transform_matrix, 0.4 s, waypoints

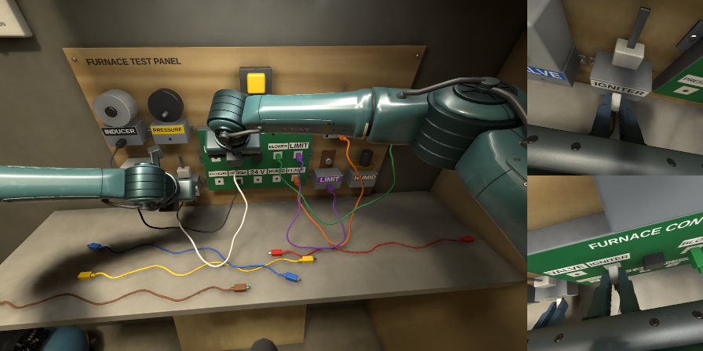R 582 69 198, 63 7 -78, 8 -100 -2, 12. L 553 218 102, 69 6 -72, 8 -100 -1, 12. Base. Head 0 35. Camera 117 0 478, 81 0 -58, 0 -100 0
right matrix: 0.776 0.085 0.625 0.582 0.052 -0.996 0.070 0.069 0.629 -0.021 -0.777 0.198; gripper: 0.012
left matrix: 0.716 0.079 0.693 0.553 0.049 -0.997 0.063 0.218 0.696 -0.011 -0.718 0.102; gripper: 0.012
base: 0.000 0.000 0.000
head: 0.000 0.619

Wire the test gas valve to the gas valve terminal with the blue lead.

right matrix: 0.779 0.076 0.623 0.578 0.046 -0.997 0.064 0.068 0.626 -0.022 -0.780 0.201; gripper: 0.027
left matrix: 0.718 0.080 0.692 0.549 0.050 -0.997 0.063 0.218 0.695 -0.011 -0.719 0.103; gripper: 0.027
